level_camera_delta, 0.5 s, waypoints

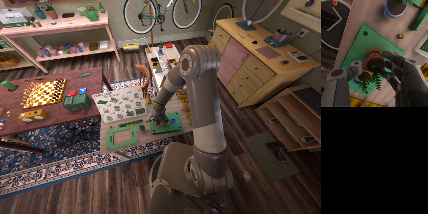R -14 857 387, -2 100 2, -62 -3 79, 48, tips 0 -34 176, 30 28 178, 0 37 179, -30 28 178. Base. Head 16 58. Camera 946, 0 85 52, 100 0 0

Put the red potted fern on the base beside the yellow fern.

R500516500500500500485t500505499i500501500m500491499r500501500 B500500500 E499500
